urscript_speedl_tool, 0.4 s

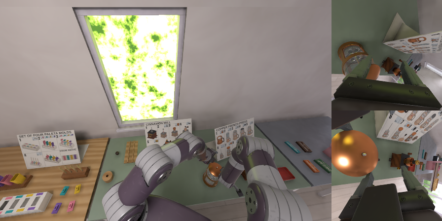R 410 805 325, 50 75 43, 66 -65 38, 80. L 330 807 434, 57 75 33, 57 -65 50, 80. Base. Camera 1871, 0 65 76, 100 0 0

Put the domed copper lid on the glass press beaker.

speedl(in_tool([0.004, 0.020, -0.023, 0.00, 0.00, 0.00]), a=5) # right
rq_move(37) # right
speedl(in_tool([-0.003, 0.019, -0.022, 0.00, 0.00, 0.00]), a=5) # left
rq_move(37) # left
set_base([0.000, 0.000, 0.000])
